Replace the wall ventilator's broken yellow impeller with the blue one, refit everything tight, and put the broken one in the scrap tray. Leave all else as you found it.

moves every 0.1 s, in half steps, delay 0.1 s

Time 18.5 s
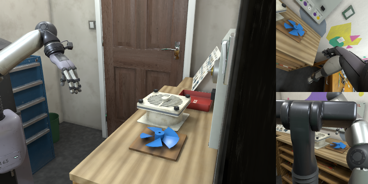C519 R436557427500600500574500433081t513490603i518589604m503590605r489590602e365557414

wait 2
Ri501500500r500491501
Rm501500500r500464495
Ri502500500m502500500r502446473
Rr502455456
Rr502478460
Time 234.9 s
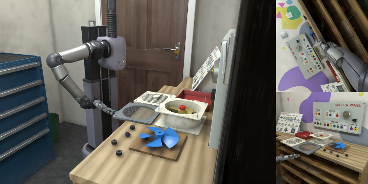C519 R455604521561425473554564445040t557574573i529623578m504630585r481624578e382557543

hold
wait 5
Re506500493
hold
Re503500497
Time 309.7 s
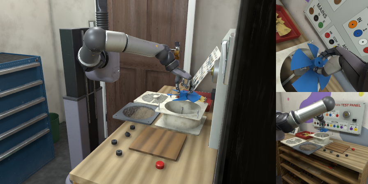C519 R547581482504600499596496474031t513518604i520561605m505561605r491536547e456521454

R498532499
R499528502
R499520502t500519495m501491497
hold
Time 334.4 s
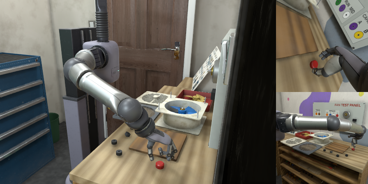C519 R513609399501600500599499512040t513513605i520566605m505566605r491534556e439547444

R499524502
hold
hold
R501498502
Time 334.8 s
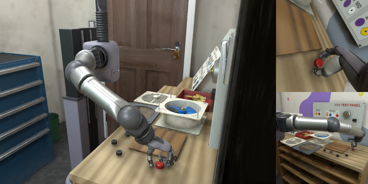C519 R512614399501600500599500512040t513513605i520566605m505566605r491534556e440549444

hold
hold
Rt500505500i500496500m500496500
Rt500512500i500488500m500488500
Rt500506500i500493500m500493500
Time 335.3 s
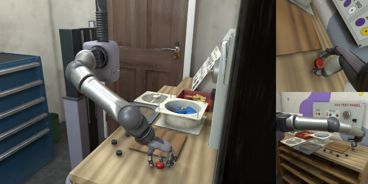C519 R513614399500600500599500512036t513515605i520564605m505564605r491534556e440549444

Rt500506499i500498500m500498500r500500499
Rt501511498i500496499m500496499r500500497
Rt501515496i499493498m500493498
hold
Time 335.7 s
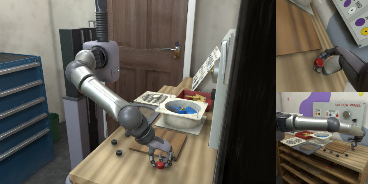C519 R513614399500600500599500512022t513523604i520558605m505558605r491534554e440549444

Rt501513496i499493498m500492497r500500498
R500496500r500500498
R500494500r500500498
R501486502r500500498
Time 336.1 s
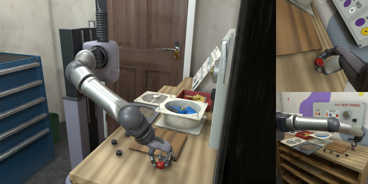C519 R513614399500600500599500512021t513524604i520557605m506557605r491534551e440549444

R501480502
R499470502r500501498
R499466502
R499468502
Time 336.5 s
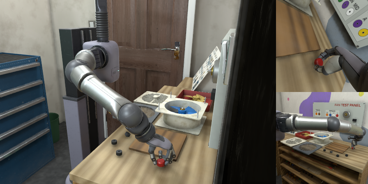C519 R513610399501600500599499512021t513524604i520557605m506557605r491534549e439547444

R499476502r500501498
R499486502
R499492502
hold
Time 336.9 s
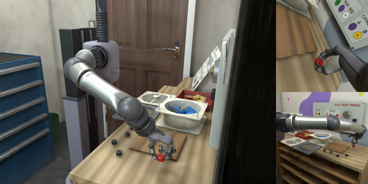C519 R513606399500600500599500512021t513524604i520557605m506557605r491535547e439546444

hold
R502452515500474500500e511496499
R507410529500448500500e526482503
R508386546500430500500e538472504
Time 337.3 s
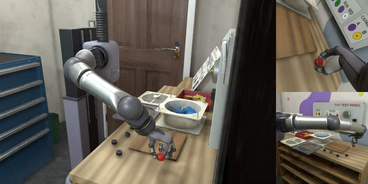C519 R513602400501600500598499520021t513524604i520557605m506557605r491535547e440545445

R511394559499426502500e543470508
R515416575499426502500e535476510
R517438590502428501500
R519464609502428501500
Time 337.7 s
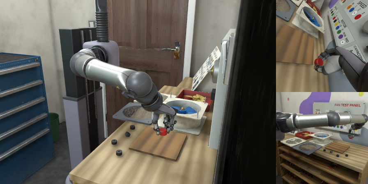C519 R515585411500600500579500561021t513524604i520557605m506557605r491535547e446540446

R522482622502426501500
R526494630500426500500
R532498631500426500500
R541498630500428500500
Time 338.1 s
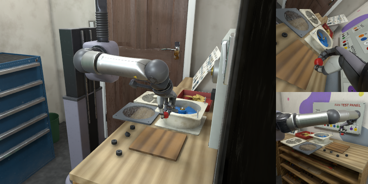C519 R520582432500600500544500590021t513524604i520557605m506557605r491535547e449537447

R548498625502428501500
R558498620502428501500
R565500616500428500500e604500544
R570500615500428500500e611502558
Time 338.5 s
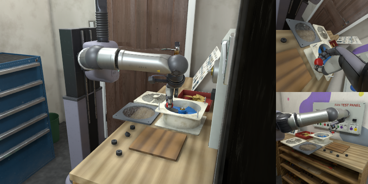C519 R529582454500600500500500600021t513524604i520557605m506557605r491535547e464536452

R572500615500428500500e619508573
R572502615500428500500
R568508608500432500500
R546522575500452500500
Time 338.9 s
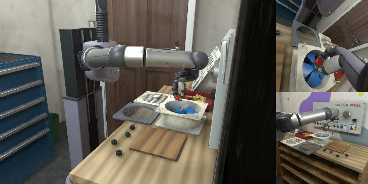C519 R542582474500600500456500590021t513524604i520557605m506557605r491535547e485537467

R522534539
R504540509
R498542499
R498536501
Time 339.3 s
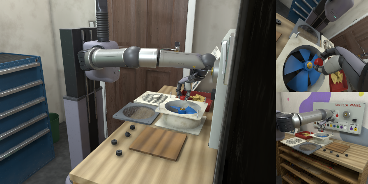C519 R547588481499600500443499582021t513524604i520557605m506557605r491535547e490541472

R499530504
R499520504
R498510501
hold
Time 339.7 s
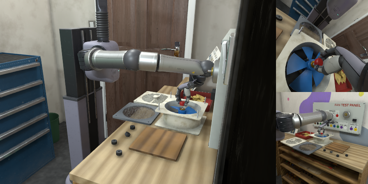C519 R547594481499600500443500582021t513524604i520557605m506557605r491535547e490543472

hold
R499498502
hold
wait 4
Re499516496
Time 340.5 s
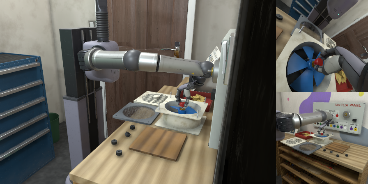C519 R546594481500600500443500582021t513524604i520557605m506557605r491535547e490543472

hold
Re500528494
hold
hold
